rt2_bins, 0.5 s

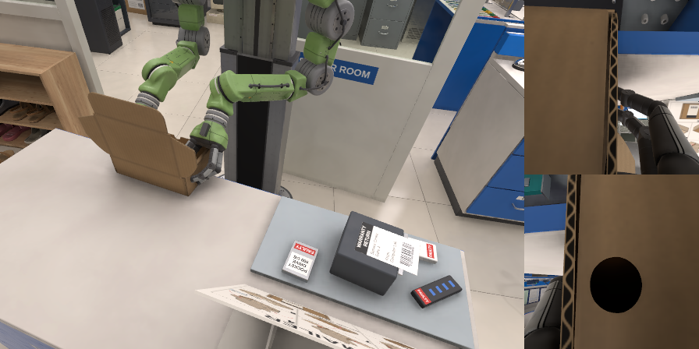R 483 -159 38, 84 0 -54, 3 100 4, 4, tips 18 -15 145, 18 5 145, -18 6 145, -18 -13 145. L 479 52 35, 80 0 -60, 1 100 1, 7, tips 18 5 142, 18 -18 143, -18 -15 145, -18 5 144. Base. Camera 950 368 573, -70 -21 -68, -34 94 6

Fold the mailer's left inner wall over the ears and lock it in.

0 127 128 129 128 128 128 255 129 126 129 128 131 129 128 131 131 128 125 130 127 128 117 127 109 126 255 128 129 128 128 129 127 128 125 130 128 132 130 128 128 128
